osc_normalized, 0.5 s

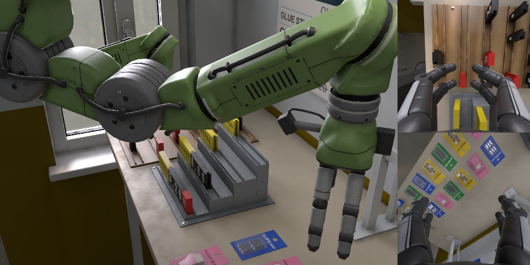R 337 -490 1052, 0 0 -100, 83 56 0, 126, tips 18 -74 147, 18 74 147, -18 74 147, -18 -74 147. L 373 125 916, 6 27 -96, 97 -22 0, 28, tips 19 22 147, 18 -22 147, -18 -22 147, -18 22 146. Base. Camera -81 -791 1429, 48 75 -46, 84 -55 -2

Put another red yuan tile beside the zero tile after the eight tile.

[0.000, 0.000, 0.000, 0.000, 0.000, 0.000, -1.00, 0.000, 0.000, 0.000, 0.000, 0.000, 0.000, 0.000, 0.000, 0.000, 0.000, 0.000, 0.000, 0.001, 0.016, -0.028, 0.010, 0.006, 0.001, 0.55, 0.000, 0.000, 0.000, 0.000, 0.000, 0.000, 0.000, 0.000, 0.000, 0.000, 0.000, 0.000, 0.000, 0.000, 0.000]
